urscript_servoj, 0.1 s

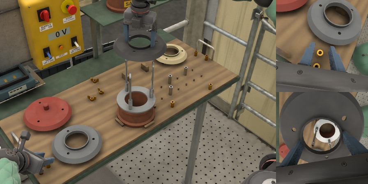R joints 109 22 -91 90 -73 95 128, 786 41 337, 0 0 -100, -86 -51 0, 93. L joints 106 80 -120 99 136 -51 107, 726 516 65, 26 -68 -68, -93 -36 0, 34. Torso joints 518. Base. Camera -57 746 1043, 58 -48 -66, -63 -78 1
servoj([1.8980, 0.3851, -1.5955, 1.5668, -1.2797, 1.6628, 2.2331]) # right
rq_move(38) # right
servoj([1.8446, 1.4022, -2.0952, 1.7337, 2.3794, -0.8945, 1.8612]) # left
rq_move(176) # left
set_torso([0.518])
set_base([0.000, 0.000, 0.0000])

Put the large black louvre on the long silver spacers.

servoj([1.9007, 0.3510, -1.5859, 1.6165, -1.2657, 1.6477, 2.3160]) # right
rq_move(62) # right
servoj([1.8448, 1.4020, -2.0953, 1.7341, 2.3784, -0.8939, 1.8621]) # left
set_base([0.000, 0.000, -0.0005])
